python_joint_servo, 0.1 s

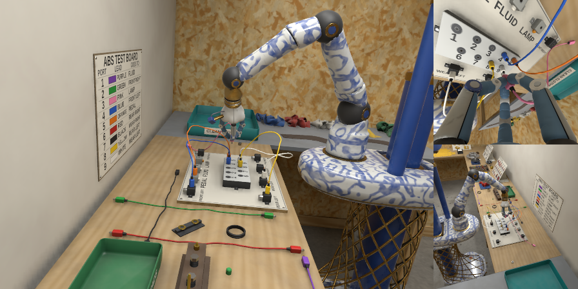R joints -34 31 -27 103 -11 58 100, 490 -2 170, -7 -40 -91, 11 -91 40, 6, tips 0 -6 143, 12 4 146, -12 4 146. Torso joints 597. Base. Camera 524 1164 516, 2 -95 -31, -100 -5 8
arm.servo_j([-0.587, 0.544, -0.477, 1.795, -0.189, 1.005, 1.740])
arm.gripper.move(0.006)
arm.move_thumb(0.000, -0.006, 0.143)
arm.move_index(0.012, 0.004, 0.146)
arm.move_middle(-0.012, 0.004, 0.146)
torso.move(0.597)
base.move(0.000, 0.000, 0.000)

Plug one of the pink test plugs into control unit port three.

arm.servo_j([-0.723, 0.719, -0.532, 1.743, -0.264, 1.015, 1.993])
arm.gripper.move(0.014)
arm.move_thumb(0.000, 0.006, 0.136)
arm.move_index(-0.019, -0.006, 0.123)
arm.move_middle(0.018, -0.007, 0.124)
